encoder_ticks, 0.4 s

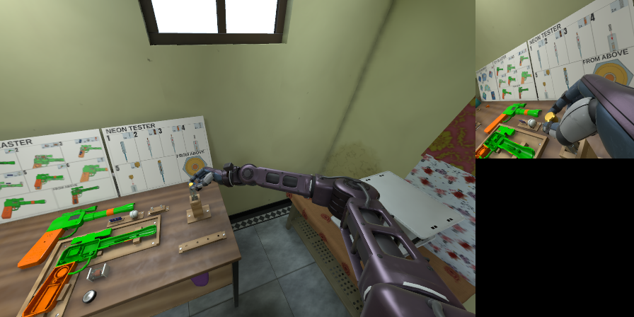R joints 73 35 -87 93 124 -16 27, 526 75 169, -30 89 -35, 95 32 -1, 1, tips 11 29 103, 14 50 106, 6 36 58, -8 34 52, -17 33 47. Torso joints 606. Base. Camera 135 -17 561, 79 -13 -60, -16 -99 0
2876,2451,1056,3102,3456,1871,2359,1,11,29,103,14,50,106,6,36,58,-8,34,52,-17,33,47,606,0,0,2048

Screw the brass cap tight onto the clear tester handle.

3166,2405,617,3262,3656,2327,2421,0,18,60,87,21,16,84,6,36,54,-8,34,49,-17,33,45,607,0,0,2048
